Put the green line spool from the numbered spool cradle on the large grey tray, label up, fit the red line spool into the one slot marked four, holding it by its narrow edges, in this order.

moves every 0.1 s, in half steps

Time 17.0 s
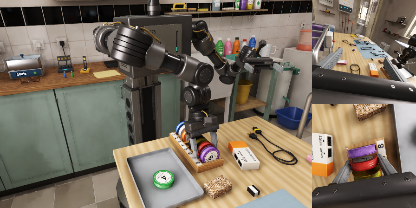C524 R541622402516596478407507464069e482524396 L614562460495507400400498505110e614599575

hold
hold
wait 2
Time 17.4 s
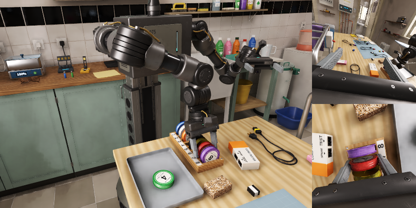C524 R541622402516596478407507464068e482524396 L614562460495507400400498505110e614599575

R502482500e502478502
R502456500e498462502
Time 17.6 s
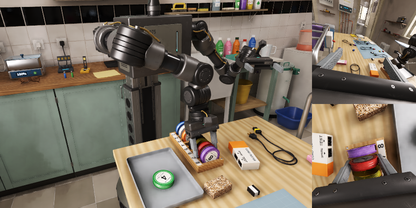C524 R541621402516596479407508464068e482523396 L614562460495507400400498505110e614599575

R500424500e490444501
R498404504e484432502
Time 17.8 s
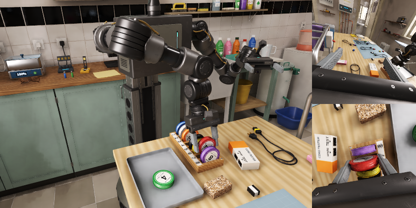C524 R542614402516596478407508464068e481518396 L614562460495507400400498505110e614599575

R492404515e487428507
R488420531
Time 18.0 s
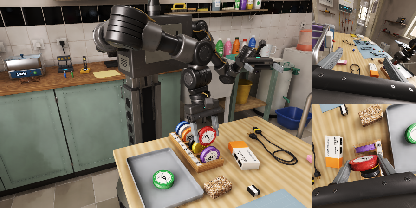C524 R541604403516596478407508464068e479511397 L614562460495507400400498505110e613599575

R479452562
R468484583
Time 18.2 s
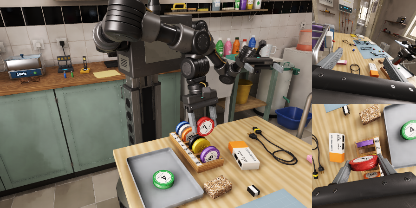C524 R539598409516596478407508465068e479506398 L614562460495507400400498505110e613599575

R468514583
R476536564
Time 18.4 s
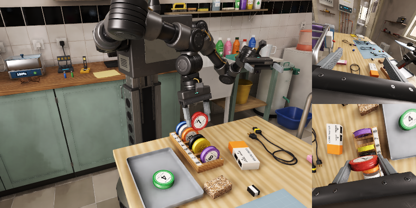C524 R536599418516596478407508464068e482506399 L614562461495507400400498505110e613599575

R486564535
R494580513e522560499
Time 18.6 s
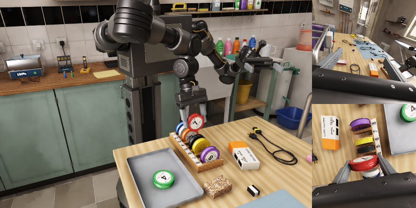C524 R534604422516596478407507464068e485510399 L614562461495507400400498505110e613599575

R500570502e514552498
R500548500
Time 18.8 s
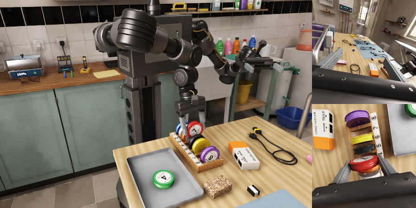C524 R534612422516596479407507465068e486516399 L614562460495507400400498505110e613599575

R500524502
hold
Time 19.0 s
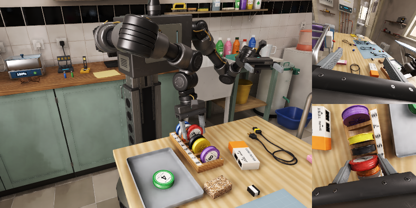C524 R534615422516596479407507464068e487518399 L614562460495507400400498505110e613599575

R500500500
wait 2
R498504500
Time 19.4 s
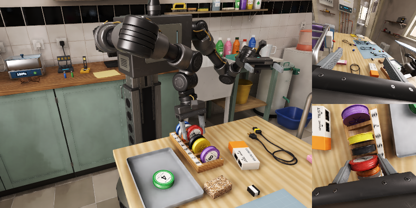C524 R534615422516596479407508464068e487519399 L614562460495507400400498505110e613599575

R498508498
R498512498
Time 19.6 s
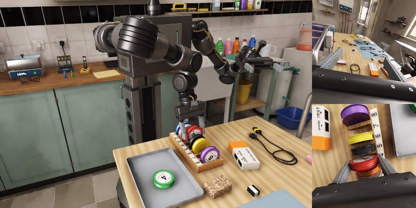C524 R534616422516596479407508464068e486519399 L614562460495507400400498505110e613599575

R500514500
R500516502
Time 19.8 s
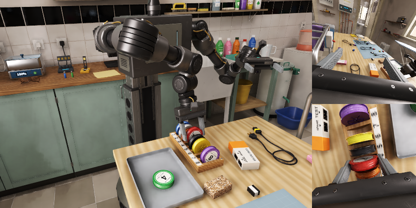C524 R534617422516596479407508465068e486520398 L614562460495507400400498505110e613599575

R500518500
R500520500
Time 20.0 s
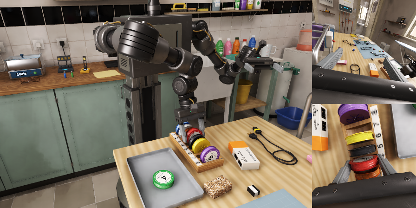C524 R534619422516596479407508464068e487522398 L614562460495507400400498505110e613599575

R500520500
R500512500
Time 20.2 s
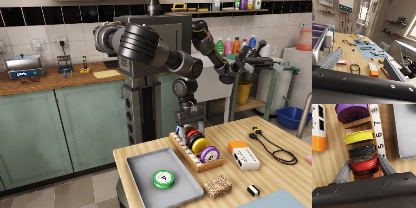C524 R534621422516596479407508464068e487524398 L614562460495507400400498505110e613599575

hold
hold
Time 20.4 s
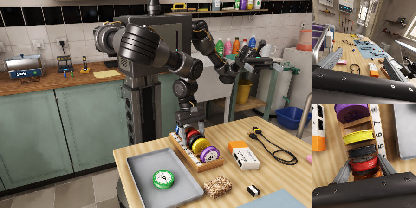C524 R534622422516596478407507464068e487524399 L614562461495507400400498505110e613599575

R498502500500500500519
hold
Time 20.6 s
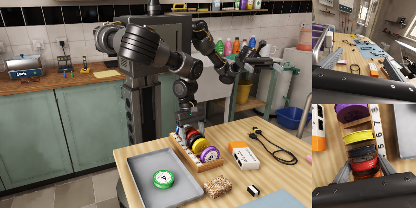C524 R534622422516596478407507464068e487524399 L614562460495507400400498505110e613599575

hold
hold
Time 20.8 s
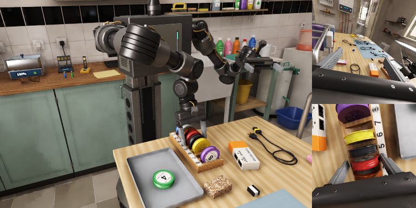C524 R534622422516596478407507464087e488524399 L614562461495507400400498505110e613599575

hold
R496504498
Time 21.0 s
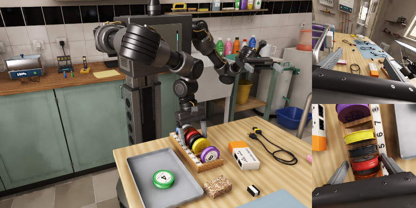C524 R534622422516596478407507464086e488524399 L614562461495507400400498505110e613599575

R496488500
R496460500
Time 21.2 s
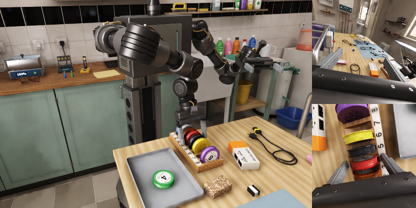C524 R534620422515596478407507464087e487524399 L614562460495507400400498505110e613599575

R496432502500500498500
R493422505500498498500
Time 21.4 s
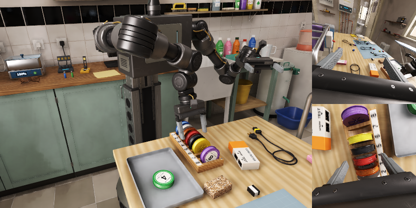C524 R533613422516596478407508464087e486518399 L614562460495507400400498505110e613599575

R482424514501498494500e478434501
R467430524499498492500e479418508
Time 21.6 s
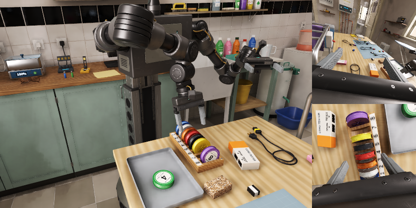C524 R531605424519596478407510464087e484512399 L614562460495507400400498505110e613599575

R454434533499498490500e478412514
R447434538497498488500e478420516
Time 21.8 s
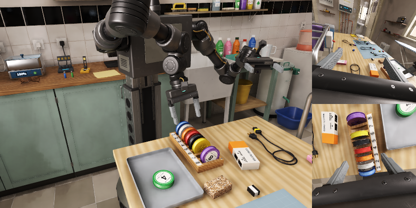C524 R526598427523595478408513463087e482503400 L614562460495507400400498505110e613599575

R456450531e481444510
R476474517500500496500
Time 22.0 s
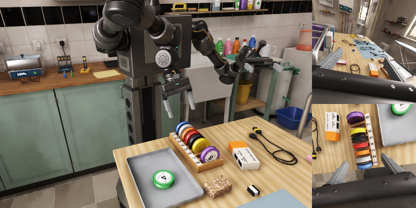C524 R522593430526594477409516462087e480496401 L614562461495507400400498505110e614599575

hold
R500502500500500500500
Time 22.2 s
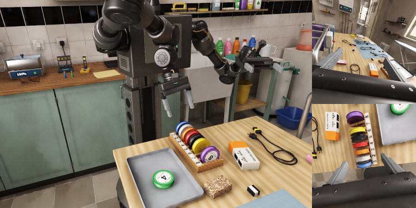C524 R522593430526594478409516463087e479496401 L614562460495507400400498505110e614599575

hold
hold
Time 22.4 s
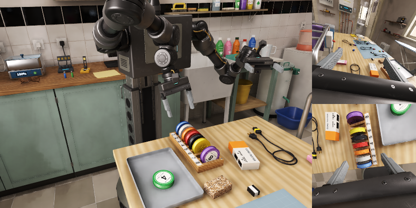C524 R522593430526594477409516463087e480496401 L614562460495507400400498505110e614599575

hold
hold
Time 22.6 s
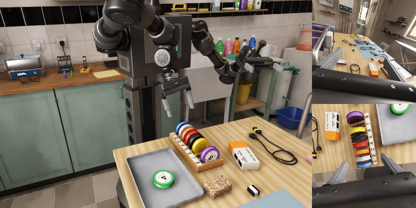C524 R522593431526594477409516462087e480496401 L614562461495507400400498505110e614599575

hold
hold
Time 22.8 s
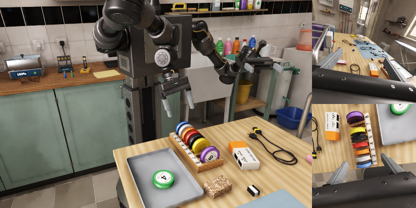C524 R522593430526594477409516463087e480496401 L614562460495507400400498505110e614599575

hold
hold
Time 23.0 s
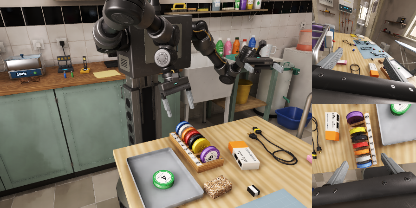C524 R522593430526594477409516462087e480496401 L614562460495507400400498505110e614599575

hold
hold
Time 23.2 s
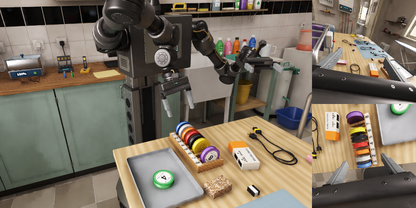C524 R522593430526594477409516463087e480496401 L614562460495507400400498505110e614599575

hold
hold
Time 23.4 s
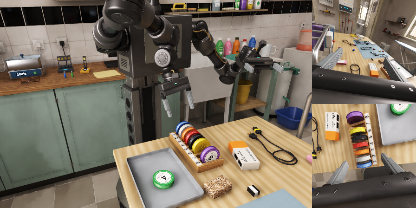C524 R522593430526594477409516463087e480496401 L614562460495507400400498505110e614599575

done
